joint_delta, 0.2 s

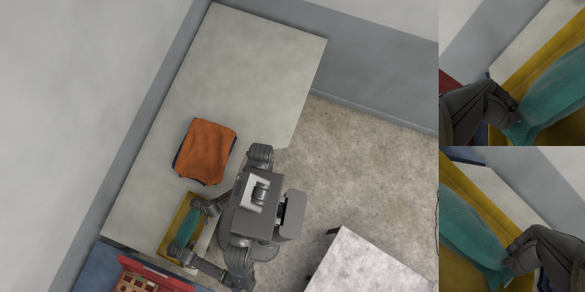R joints -10 -1 -46 98 -40 -71 60, 338 20 847, 1 -1 -100, 99 -17 1, 4, tips 14 27 104, 19 44 106, 4 44 106, -10 39 103, -24 40 91. L joints -18 24 -7 107 14 -48 5, 391 260 847, 2 5 -100, -99 16 -1, 5, tips 13 -26 105, 19 -44 106, 3 -44 107, -11 -40 103, -23 -40 92. Torso joints 889. Base. Camera 108 205 2825, 9 -27 -96, -97 -24 -3

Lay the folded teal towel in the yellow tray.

R502499503485504510505496t505541475i495473484m500486492r500499499l500501500 L503497496483498512498495t506457475i495528484m502516491r500502499l500500500
